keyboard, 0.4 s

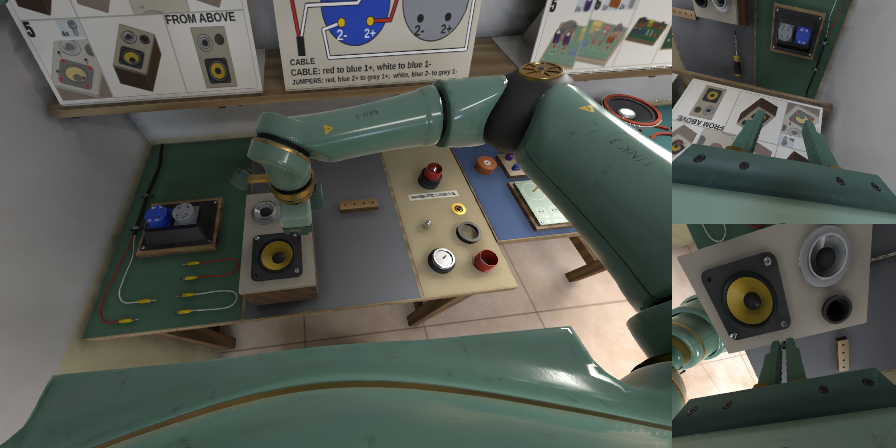R -66 436 252, 1 100 1, -10 -1 99, 8. L -464 123 414, 9 97 24, -99 10 -6, 53. Base. Head -5 59. Camera 596, 0 86 51, 100 0 0

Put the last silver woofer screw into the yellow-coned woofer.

R> a70 r5 s67 x8
